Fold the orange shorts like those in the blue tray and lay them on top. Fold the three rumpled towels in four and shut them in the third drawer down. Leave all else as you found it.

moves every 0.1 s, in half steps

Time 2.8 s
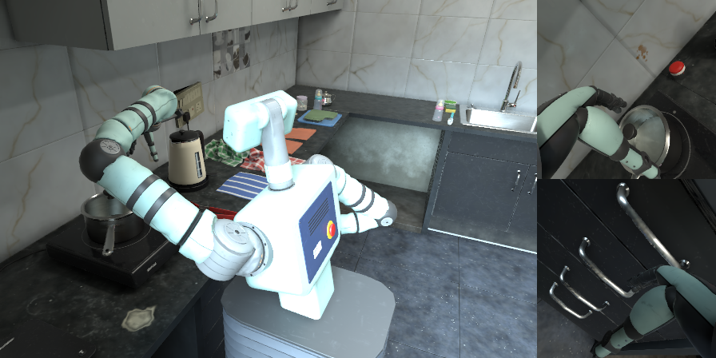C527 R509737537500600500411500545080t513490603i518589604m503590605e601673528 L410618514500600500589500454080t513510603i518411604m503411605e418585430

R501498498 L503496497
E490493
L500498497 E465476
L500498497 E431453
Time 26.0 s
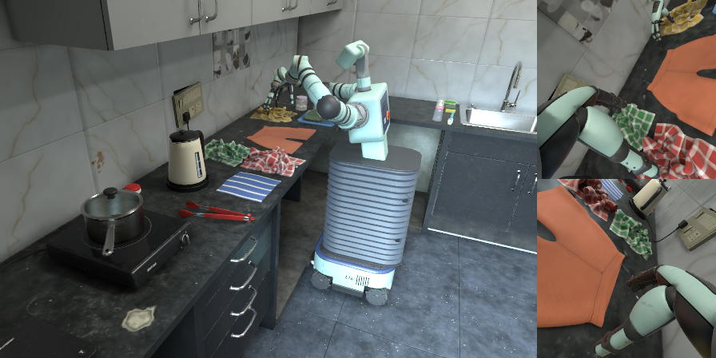C527 R513666806500600500437500422080t513492604i518588605m503589605e593644836 L524624692500600500565500424080t513508604i518412605m503411605e561606607

R495504496500498500500t500507501i500495501 L534524576501524502500t500497501i500503501m500504500e375576558
R498502497t500510502i500493502m500497500 L538524578500526500500e405548562
R501500497498498501500t500503501i500497500m500496500 L543524577500526500500t500497501i500501500m500502500e421532568
R501500497t500502500i500503499m500499500 L542524576500526500500t500496501e430528572
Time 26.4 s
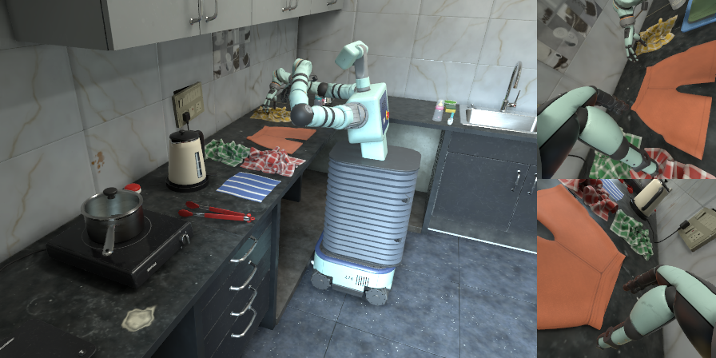C527 R511667805500600500438500421072t513498605i518580607m503585605e592645835 L532630709499600499550500413077t513506605i518417606m503415605e538618620

R499502498501498502500t500507501i500501500m500498501 L539526572502526499500t500491501i500501500m500502500
R498506497t500500499i500503498m500496500 L537528572502524499500t500498500i500499499m500504500
R497504495500498500500t500499500i500502499 L535528570502524499500t500499499i500499499m500505500
R498504497t500497499i500502499m500496500 L534528569502526499500i500497498
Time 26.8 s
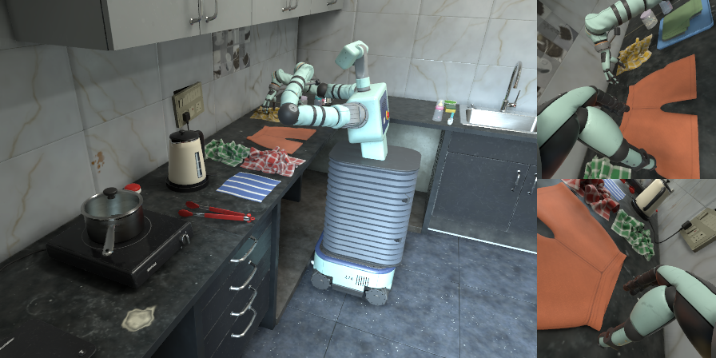C527 R510669804500600500439500421069t513499605i517580607m504582605e591645834 L540637725500600499532499405069t513501605i517421607m504419605e526622637

R499504496500498500500t500501500i500503499m500496500 L533528567503526501500t500499499i500497498m500503500e465540580
R499504496i500503498 L532528565503526501500i500497498e470544581
R499504498500498500500t500503500i500501499m500496500 L532528565502524499500t500497500i500499498m500503500e477542576
R499504498t500505500i500504499m500499500 L532530565502522499500t500492501i500497499e484538576
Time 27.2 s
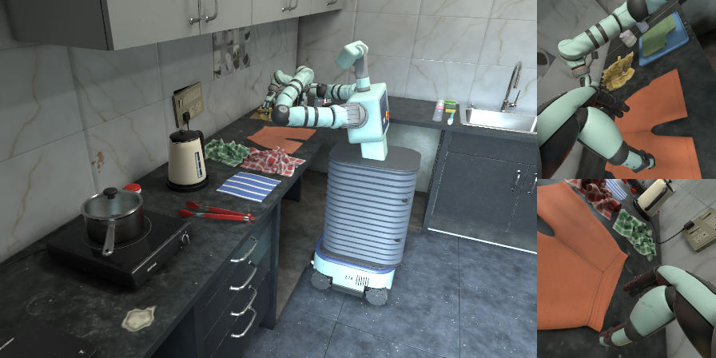C527 R509671804500600500440500420063t513501605i517578607m504578605e590646833 L547644740500600500513500401066t513499604i517421607m504422605e520629655

R499504496500498500500t500499500i500507498m500499500 L534530564502518499500t500497500i500494498e490538574
R499506496t500502500i500502498m500498500 L534532564500516500500i500499499m500502500e494540577
R499506496501498502500t500503500i500496499m500496500 L533532567501518502500t499500500i500503499m500503500
R501506497t500503500 L532532568503518501500
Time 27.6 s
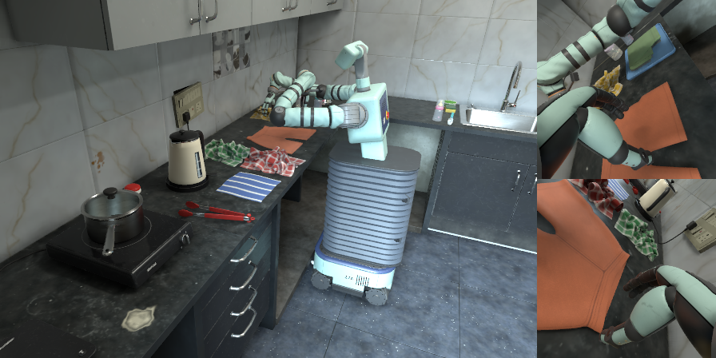C527 R508673803500600500442500419059t513504605i517577606m504575605e590647832 L555651755499600499499499400061t513496605i517420605m504424605e519636673

R501506497500498500500t500502500i501493499m500496500 L532532568502516499500t500498500i500504500m500503500
R501506497t500503500i501498500 L533534567502516499500i500506500
R501506497500498500500i500498500m500496500 L532534565503516501500t500496500i500504501e520548566
R501508497i500496500 L530534562503516501500t501486499i500509500m500505499
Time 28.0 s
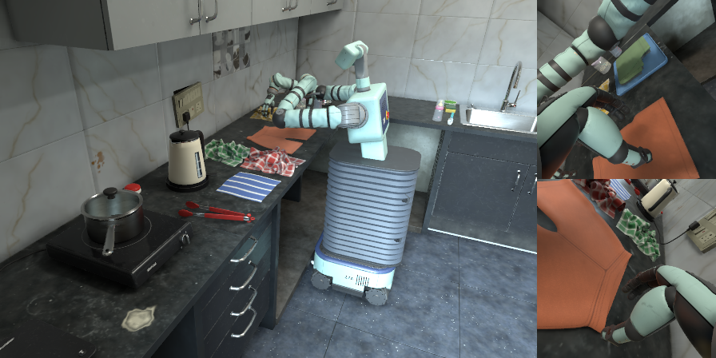C527 R508675803500600500443500418053t513507605i518574606m504571605e589648831 L562659770499600500486499401055t513493605i517425606m504427605e522644689

R499508496500498500500t500503500i500497500 L528536559502516499500t500497500i500504500m500503500
R499508496i500497500 L525536555502516499500
R501508497501498502500m500498500 L524534549502516499500t500503500i501501500m500501501
R501508497t500511499i500493499m500494499 L521532541503516501500
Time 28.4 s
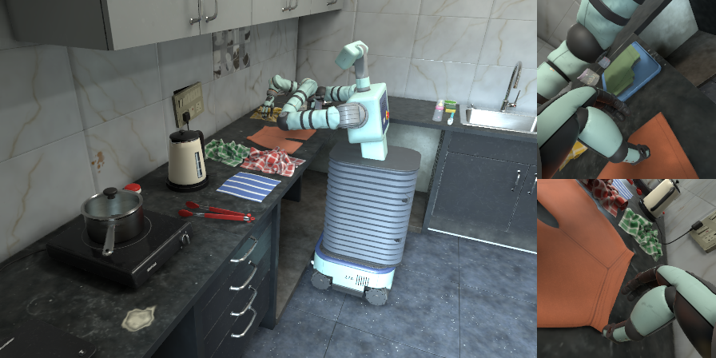C527 R508678803500600500444500417047t513509605i518570606m504569605e589649831 L568667782500600499473499404047t513490604i518430605m504430605e528651701

R501508497500498500500t500502500i500497500m500498500 L517534536503516501500t500499500i500502500m500502500e526538528
R499508496t500504500i500497500m500498500 L512532528502516499500t500497500e525538522
R499510496t500498500i500501500m500501500 L509530520500516500500t500492500i500505500m500503500
R501512497 L507530514501510502500t500499500i500501500m500501500e511516505
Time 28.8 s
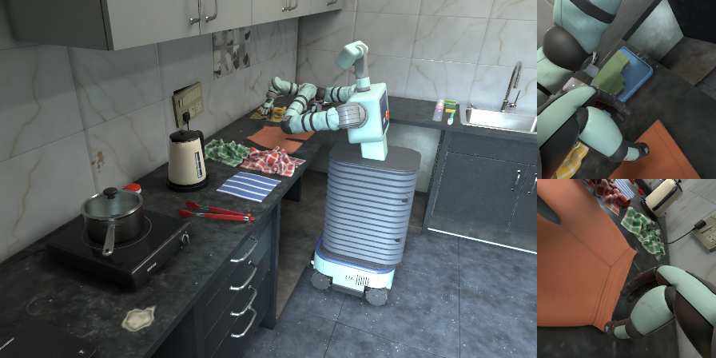C527 R507680803500600500445500417040t513514605i518566606m504566605e589651830 L571674788500600499463499407042t513487604i518432605m504432605e533658706

R501512497500498500500t500499500i500499500m500499500 L507528510503506501500t500495500i500504500m500503500e502504499
R499512496i500499500m500499500 L504528507t500502500i500501500m500502500e502506499
R499514496t500501500i500498500 L504528507500502500500t500501500m500502500
R501514497m500499500 L503526505500504500500
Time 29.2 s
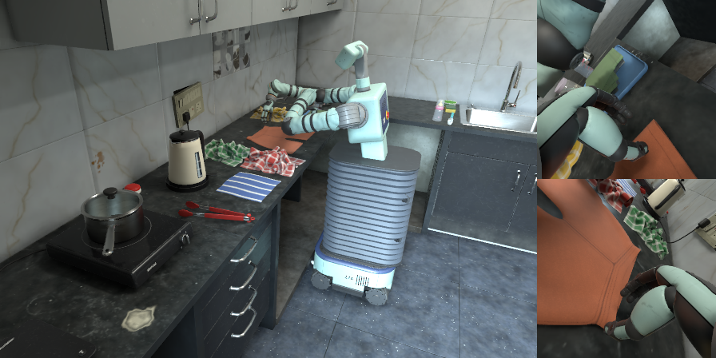C527 R507684803500600500445500416040t513513605i518565605m504566605e588653829 L572682791500600500459500409039t513486604i518435606m504434605e534659707

R502512499500498500500t500502500 L505526504t500499500i500501500m500502500
R502512499t500504500i500497500m500498500 L504524502500502500500t500496500i500503500
R502514496t500501500i500499500m500499500 L503522501500504500500t500499500i500501500
R502508496 L502514499
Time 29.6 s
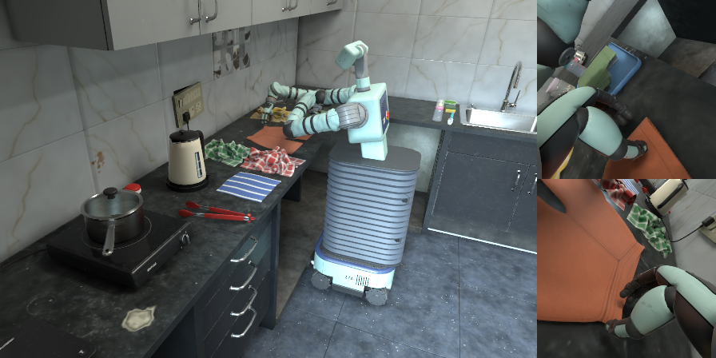C527 R507688803500600500446500416036t513515605i518563605m504564605e589655828 L573688792500600500457499410035t513484604i518436606m504436605e536663707

hold
hold
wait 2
R499496496
L502496496
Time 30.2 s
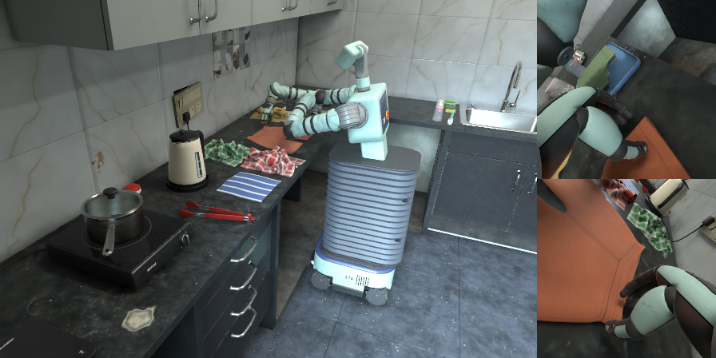C527 R506688803500600500446500416036t513515605i518564605m504564605e588655828 L573688792500600500457500410036t513485604i518436606m504436605e536663707

hold
R502496496
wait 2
R502500499 L501500497
R501508497 L501508497
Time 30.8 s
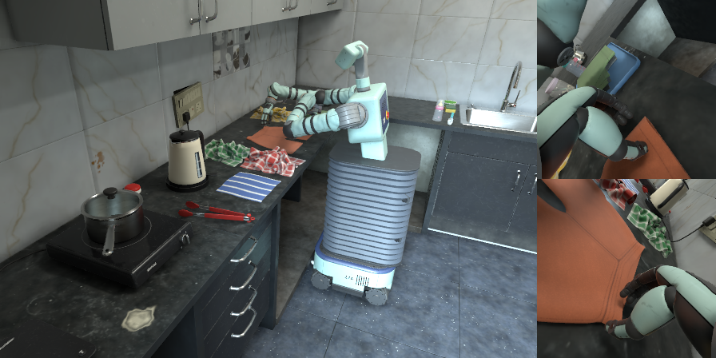C527 R506688802500600500446500416036t513515605i518564605m504564605e588655828 L573688792500600500457500410036t513485604i518436606m504436605e536663707

R502512496 L501514497
R503510498 L502512499
R502504499 L502510499
L501506497
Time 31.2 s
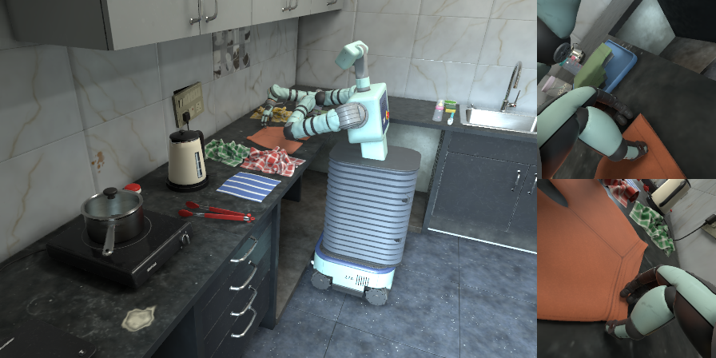C527 R506691802500600500446500416036t513515605i518564605m504564605e589656828 L573692792500600500457499410036t513485604i518436606m504436605e537666706

R502498496 L501502497
R502498496 L502500496
R502500499 L502502496
L501502497
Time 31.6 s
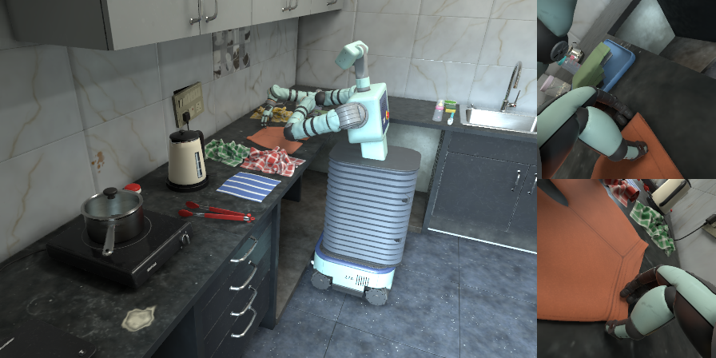C527 R506692802500600500446500416036t513515605i518564605m504564605e589657827 L573693792500600500457500410036t513485604i518436606m504436605e537666706

R502498496 L502502499
R502500496 L502502499
L501502497
hold
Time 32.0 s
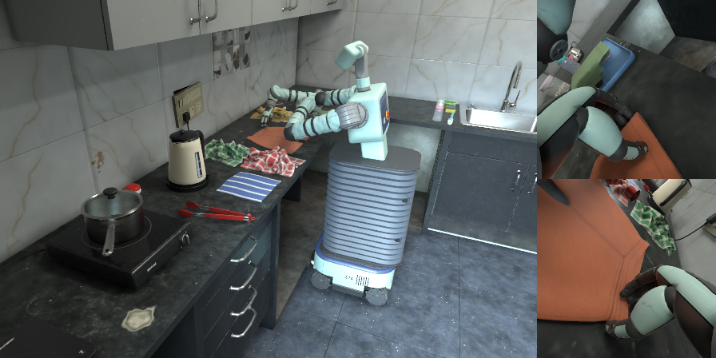C527 R507692802500600500446500416036t513515605i518564605m504564605e589657827 L573693792500600499457499410036t513485604i518436606m504436605e537666706

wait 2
R502498499 Lt500501500
R502500499
R501502497
hold
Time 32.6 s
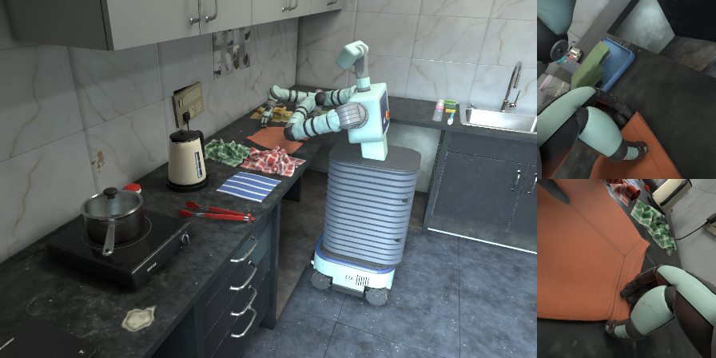C527 R506693802500600500446500416036t513515605i518564605m504564605e589657827 L573693792500600499457499410037t513485604i518436606m504436605e537666706

L501502497
R502500499
R502502499
Lt499501501
R502502499
Rt500502500i500498500m500498500 Lt500499501i500502500m500502500
R501502497t500506499i500496500 Lt500495499i500504499
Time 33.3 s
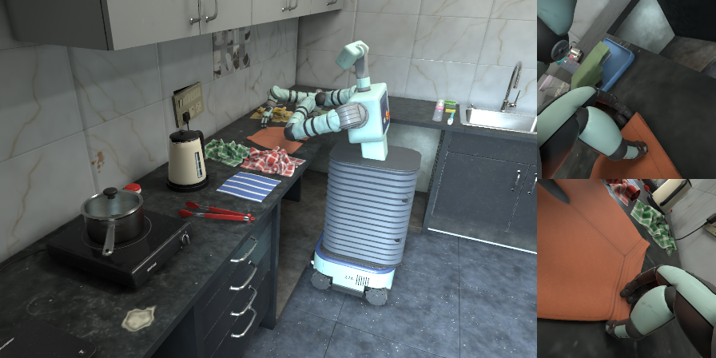C527 R507693802500600499446499416036t513515605i518564605m504564605e589657827 L573693792499600499457499410036t512485605i518436606m504437605e537666706

R499502496t501514497i500491498m500496499 L499504496t501488498i500509499m500505499
R499502496t502523493i499485496m500492498 L498502494t502479495i500514497m500507498
R499502496t502526491i499482495m500491498 Lt503475492i499516496m500509497
Ri499485496m500492499 L501500497t503478493i499514496m500509498
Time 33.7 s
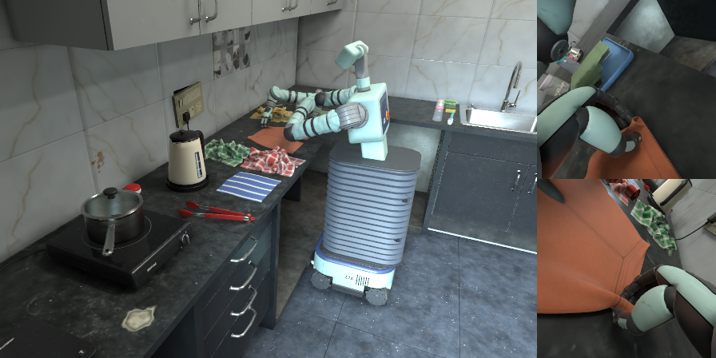C527 R506694802500600499446500416006t515535600i517551603m504555603e588658827 L572694791500600499457499410008t514468601i517450603m504444603e537667705

R501500497t501511496m500494499 L499500496t501489496i500508498
R501500494t501507498i500491498m500496500 L500500493t501495499i500505499
Rt500506499 L498500494t500496499m500502500
R498502494t500505499i500492498m500497500 L499500496t500498500i500504499m500502501
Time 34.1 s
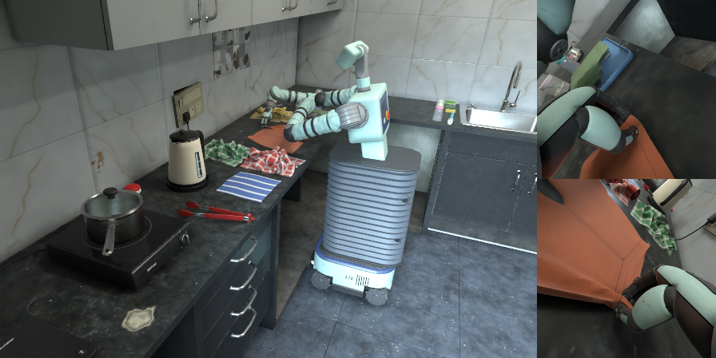C527 R506693801500600500446500416001t514537600i517550603m504551603e588658826 L572694791500600500457500410001t514464600i517451603m504449603e537667704

R498502494t500506499i500492498m500497500 L499502496t500497500i500505499
R499502496i500492498m500497500 L498502494t500494499i500507499m500503500
R499502496t501509497i500491497m500496499 L498502494t501492498i500509498m500504499
R498502494t501513494i500488495m500494498 L498502494t501488495i499512496m500506498
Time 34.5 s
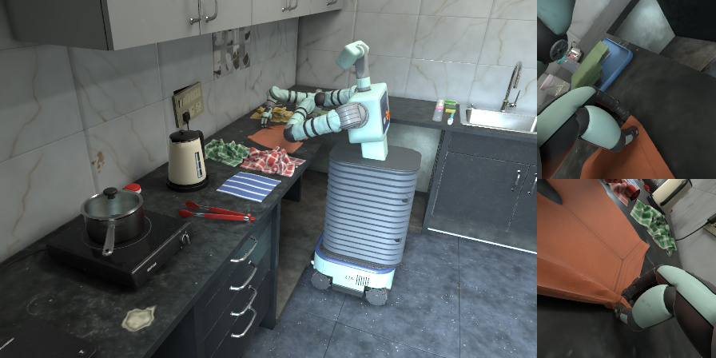C527 R506693801500600500446500416001t514536601i517549604m504550604e588657826 L572694790500600500457500410000t514464601i518451604m504450604e536667704

R498502494t501515493i500486495m500494498 L497504492500500500500t502485493i499514494m500507497
R498502494t502518491i499484493m500493497 L497502492t502482491i499516493m500508497
R498502494t502519490i499483493m500493497 Li500517493
R498502494t502520490i499483492m500493497 L497502495t503480490i500518492m501508497
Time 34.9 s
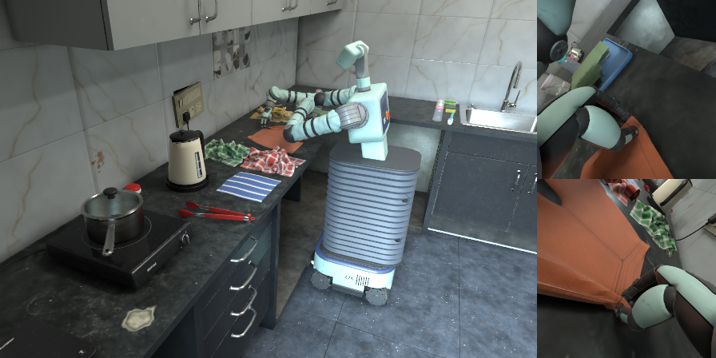C527 R505693800500600500446500416000t514536601i517548604m503548604e587657825 L572694789500600500457500410000t514463602i519451605m503452604e536667703

L498502494t502480489m501509496
R499502496t501521489i497483492m501493497 Lt503480489
Rm501493497 Li501519492
hold
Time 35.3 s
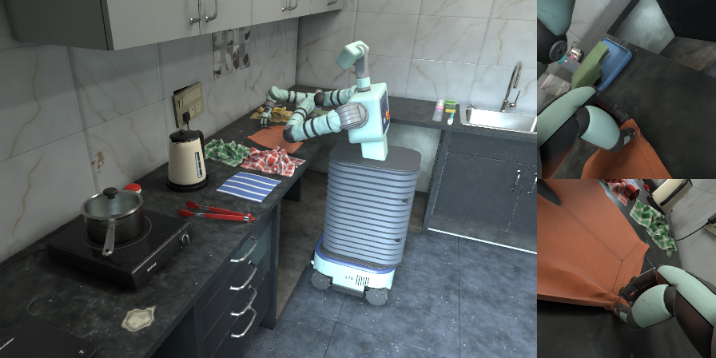C527 R505693799500600500446500416000t516536602i521547604m504547604e587657825 L571693789500600500457500410000t510463601i515452605m504452604e536667702

hold
Lt506479489i502519491m500510496
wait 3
R501496497 L497490495t506478489
R499490496 L496478491
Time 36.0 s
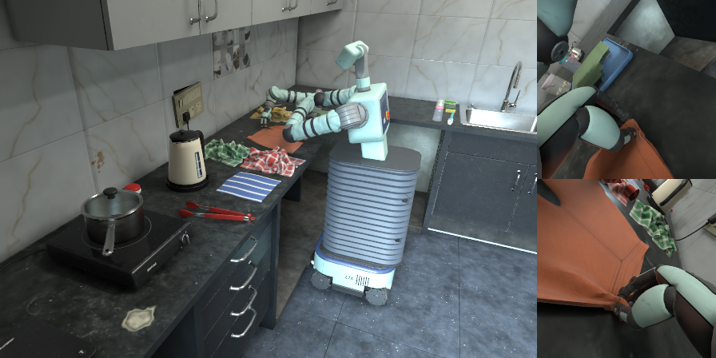C527 R504693799500600500446500416000t516537602i521547604m504547604e587657825 L571692788500600500457500410000t510463602i516452605m503453605e535667702

R500484493m500493497 L498470489i500520491
R500480490t501521489m500493497 L498464487m501510495
R500478490i495483492 L497464485
R499478488t501521489 L496464483t506478488
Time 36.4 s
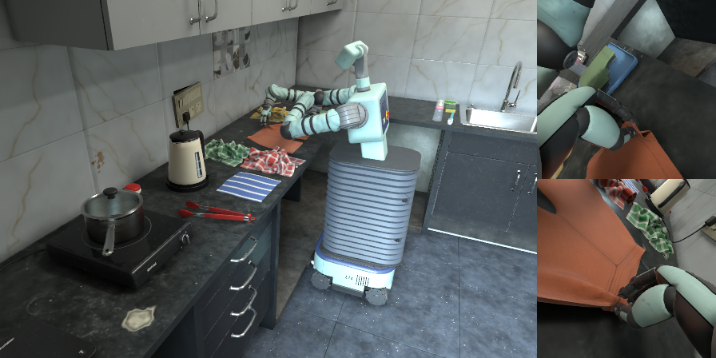C527 R504689798500600500446500416000t516537602i521547605m503546603e586655825 L570685786500600500457500410000t510462602i519456604m503453605e532662701

R498478489t501522489m501493497 L492464481
R497478488 L491462480
R497478485i496481491 L492462477
R496478483 L491462472
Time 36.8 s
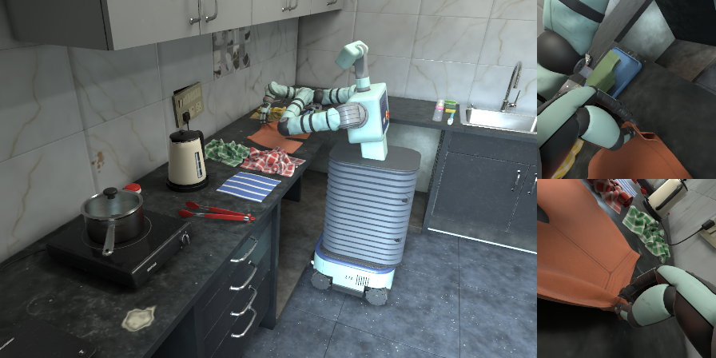C527 R503685795500600500446500416000t515538602i519548605m504546604e584653824 L568677781500600500457500410000t510462602i519456604m503453605e529657699

R495476482m500493497 L489464469
R495478482t502522488 L488464467
R494480480i498480491 L485464464502500499500
R493480478503500501500 L483466461503500498500e489498462
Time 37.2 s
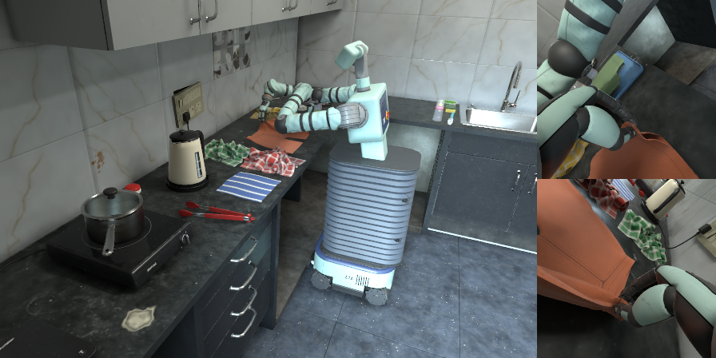C527 R501681791500600500446500416000t515538602i518548605m504545604e582651822 L564670774500600501457501410000t510462602i519456604m503453605e525652693

R493480476504500499500 L484470458505500497500e490504456
R493480476504502499500i498479490m500493496 L484472455507498496500e489502452
R492484474 L480476453507498496500e489504447
R492486474503502498500 L479476451505500497500e490504446
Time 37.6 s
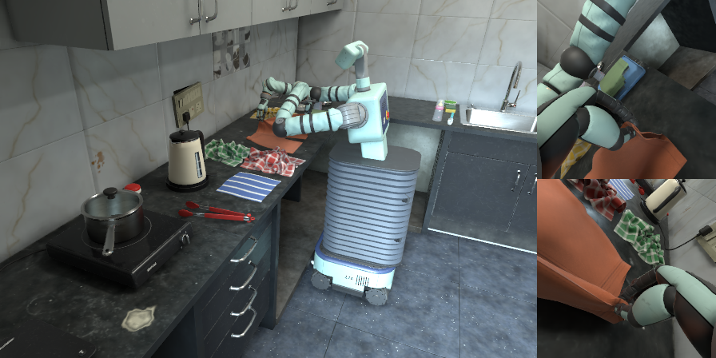C527 R499677786501600503445503416000t515538602i519548605m503545604e579648819 L560664764503600507458508410000t510462602i519456604m503453605e522652682

R491488472 L479480451505500497500
R491488472504500499500m501493497 L479484451507500496500
R491490472504502499500 L480488449507500496500
R490492471 L479490447505498497500
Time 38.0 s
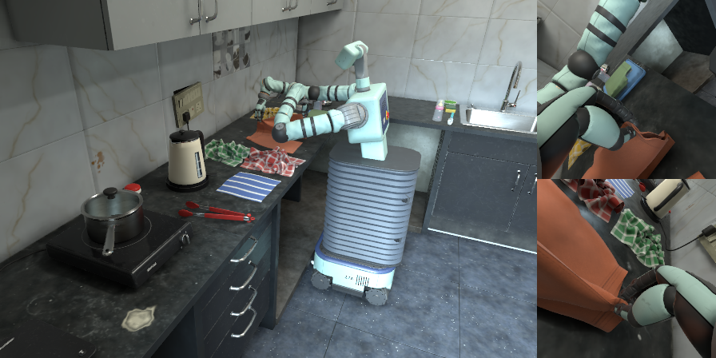C527 R496676780503600506444506417000t515538602i519548605m503544604e575645815 L555661753506599512459514410000t510462601i519456604m503453605e521654668

R491494472504502499500t502523487 L477494448505498497500
R491496472 L477500448507500496500m501511495
R491498472504502499500 L480504449507500496500e519526439
R491500472 L481506450505500497500e523526441
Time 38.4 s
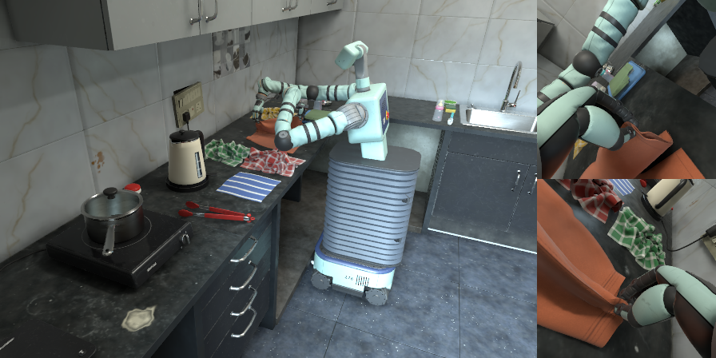C527 R493676774504600509443509418000t515538602i519548605m503544604e572643809 L549662742509598518460520410000t510462602i519456604m503453605e524658653

R492502474502502499500 L479510451505500497500e527524443
R493504476503502498500 L480512453505498497500e530524444
R493508476504502499500 L482518456505498497500e530526448
R493508478 L484520458505500497500
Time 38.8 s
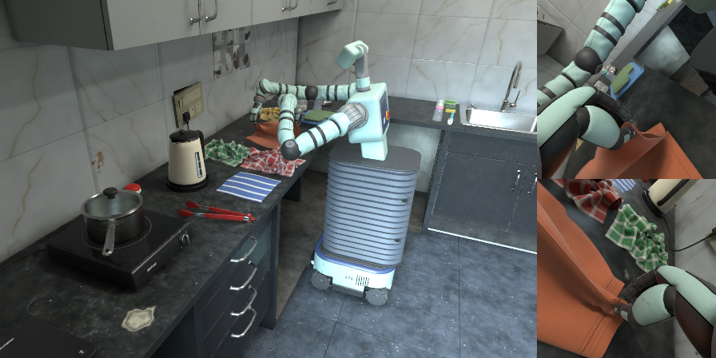C527 R490678769505599511442512419000t515538602i519548605m503544604e570642803 L545665731512597523462525411000t510462602i519456604m503453605e531663640

R494508480504500499500 L483522461505500497500
R495510479 L484524462505500497500
R495512482502502499500 L486526466505498497500
R496512483502502499500 L489528469505498497500
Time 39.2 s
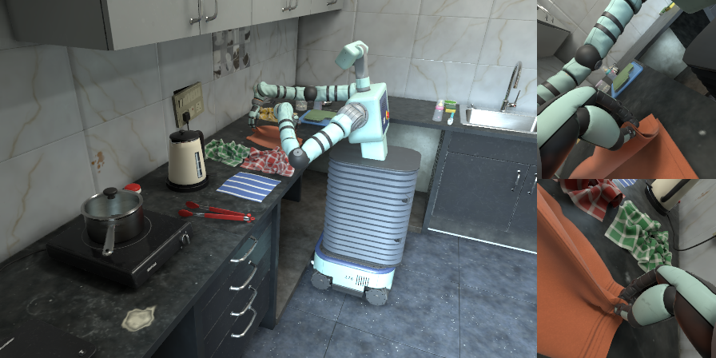C527 R488681764507599513442514420000t515538602i519548605m503544604e567641797 L541671723514595527463531412000t510462602i519456604m503453605e539668630

R497512485504502499500 L490528471506500498500
R498514487504502499500 L489530473506500498500
R499514488503502501500 L491530477505500497500
R499514491503502501500 L494530480505500497500
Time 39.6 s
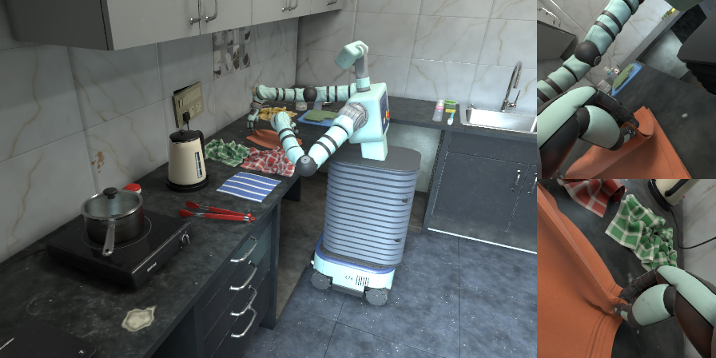C527 R487685761507598516441517421000t515538602i519548605m503544604e566642792 L538679717517593532464536414000t510462602i519456604m503453605e547674624

R500514493 L494530485503498498500
R502512492502500499500 L495530486503498498500e527526496
R503512493503500498500 L497528488503500498500e524526500
R502512496504502499500 L498528489503500498500
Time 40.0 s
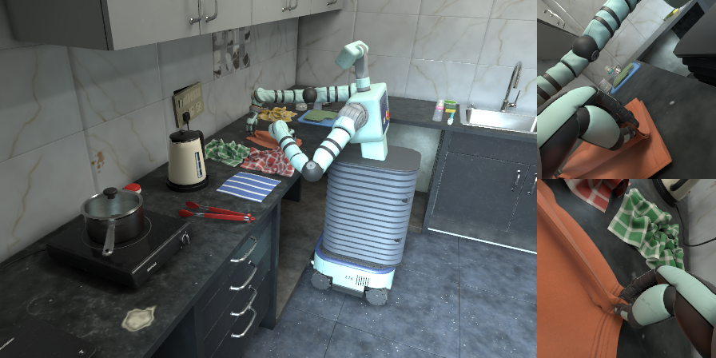C527 R486688760509598518441520422000t515538602i519548605m503544604e565641787 L536686714519592535466540415000t510462602i519456604m503453605e553679622

R502512496 L499526491503500498500
R503512498 L500522493504500499500
L501512497
hold
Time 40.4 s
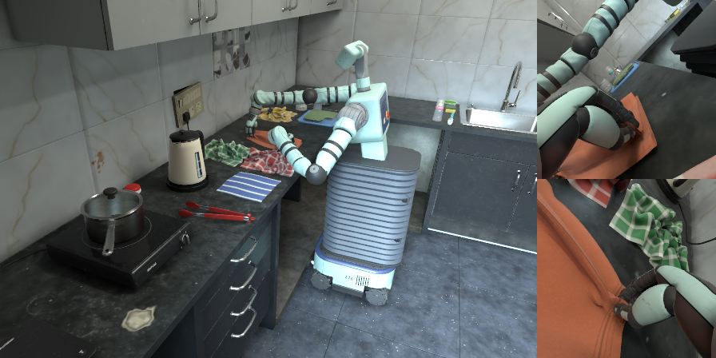C527 R485691759509598518441520422000t515538602i519548605m503544604e565642784 L536690713519591538466542416000t510462602i519456604m503453605e557682622

hold
hold
R506498501502500499500
hold
L504498502
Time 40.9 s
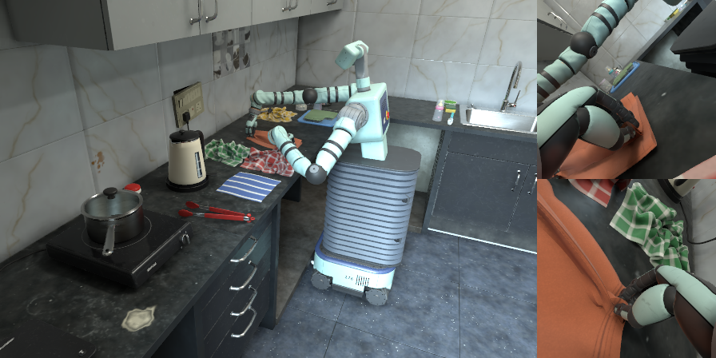C527 R485691759509598519441521422000t515538602i519548605m503544604e565641783 L536690713519591538466542416000t510462602i519456604m503453605e557682622

hold
L502496503
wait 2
Lt506478489
Rt501517492i498484493m500496498 Lt505484493i498511494m501508496
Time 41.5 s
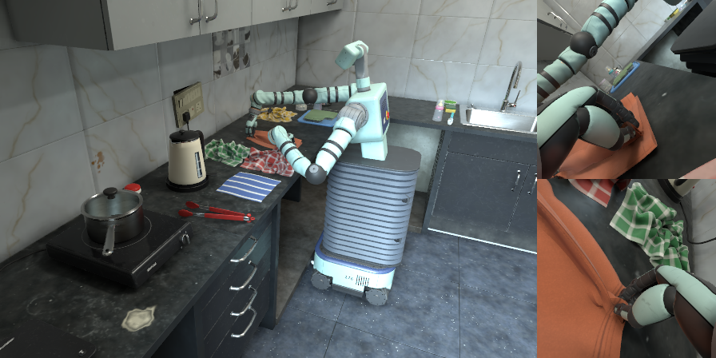C527 R485691759509598519441521422000t515538602i519548605m503544604e565641783 L536690714519591538466542416000t510462602i519456604m503453605e557682622

Rt499503499i498494498m500501500 Lt504498500i498501499m501502499
Rt498492502i498502500m500506502 L503496501t503509503i498494501m501497500
R507494500t497490502i498503500m500507502 Lt503511503i498493501m500497500
Rt497490502i499502499m500506501 Lt503511502i499494501m500497500
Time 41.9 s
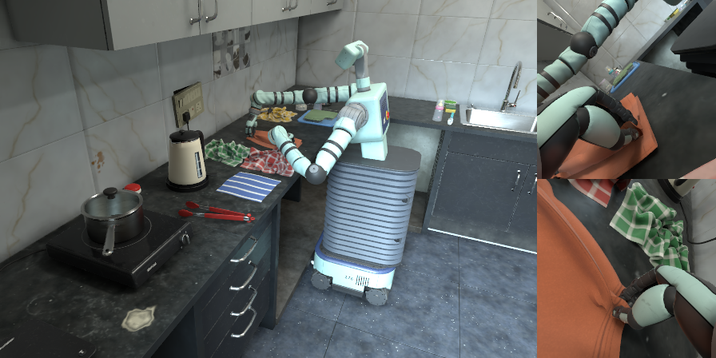C527 R485691759509598519441521422004t514532604i518549606m503549605e565641783 L536690713519591538466542416004t512468604i518451605m504451605e557682622

Rm500502500 Lt501505501i500497501m500499500
Rt500499500 Lt500501500i500499500
Rt500498500i500502501m500502500 Lt500501500i500498500m500498500
L504496499i500499500
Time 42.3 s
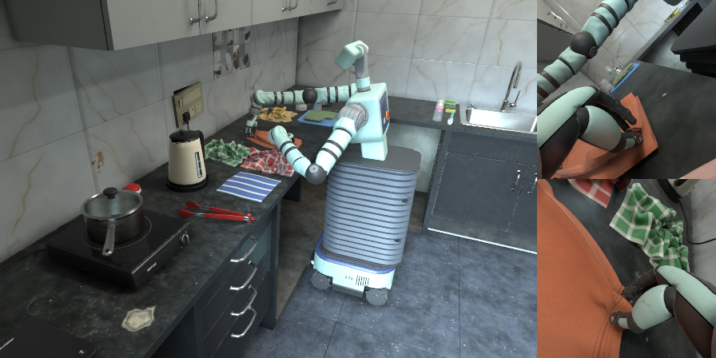C527 R485691759509598519441521422013t512526605i518552605m503552605e565641783 L536690713519591538466542416012t513473605i518448605m504448605e557682622

Ri500503500m500503500 L503494498t500502500i500498500
R506494501t500497500i500503500m500503500 Lt500503500i500497500m500497500
Rt501499500i500502500m500501500 L502496499t500502500i500498500m500498500
R506494498t501496500i500504500m500504500 L502494499t500505500i500496500m500495500
